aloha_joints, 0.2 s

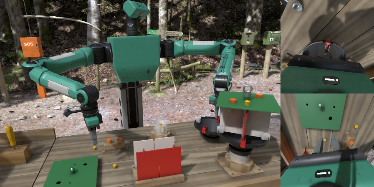R joints 79 59 -93 101 -98 78 -53, 574 -347 933, 0 0 -100, -99 -11 0, 29. L joints 92 63 -116 109 82 -66 -15, 516 365 894, 0 0 -100, 88 47 0, 15. Torso joints 701. Base. Camera 1353 -361 1368, -91 28 -29, 30 95 -4
[1.599, 1.098, -2.033, 1.897, 1.428, -1.152, -0.258, 0.14, 1.384, 1.023, -1.629, 1.757, -1.709, 1.369, -0.932, 0.27, 0.701, 0.000, 0.000, 0.000]

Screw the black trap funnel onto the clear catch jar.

[1.661, 1.100, -2.021, 1.977, 1.451, -1.207, -0.090, 0.00, 1.375, 1.023, -1.621, 1.756, -1.713, 1.371, -0.933, 0.27, 0.702, 0.000, 0.000, 0.000]
